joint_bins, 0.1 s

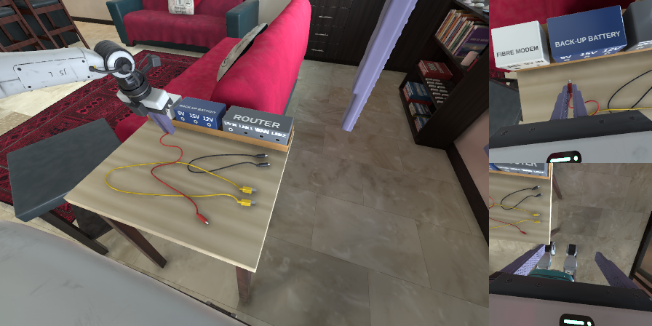R joints 138 25 -100 95 -46 98 -110, 364 -83 347, 0 0 -100, 0 -100 0, 128. L joints 100 70 -109 89 -93 64 22, 540 453 60, 30 1 -95, 3 -100 0, 10. Torso joints 235. Base. Camera 143 29 481, 62 24 -75, 37 -93 0

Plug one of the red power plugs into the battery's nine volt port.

128 128 128 128 128 128 128 255 127 127 128 126 128 127 129 0 128 128 128 128
